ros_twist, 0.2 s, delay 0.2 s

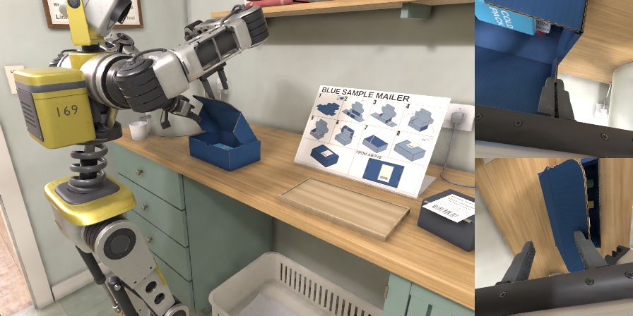R 461 15 1123, 38 -1 -92, -92 2 -38, 61. L 445 128 1006, 81 -1 -58, 0 100 -2, 2. Base. Camera -281 -837 1304, 65 67 -36, 71 -70 -2

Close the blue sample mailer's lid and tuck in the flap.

right_twist: {linear: {x: -0.013, y: -0.001, z: -0.087}, angular: {x: 0.00, y: 0.00, z: 0.00}}
right_gripper: {position: 0.062}
left_twist: {linear: {x: 0.000, y: 0.000, z: 0.000}, angular: {x: 0.00, y: 0.00, z: 0.00}}
left_gripper: {position: 0.000}
cmd_vel: {linear: {x: 0.000, y: 0.000}, angular: {z: 0.00}}
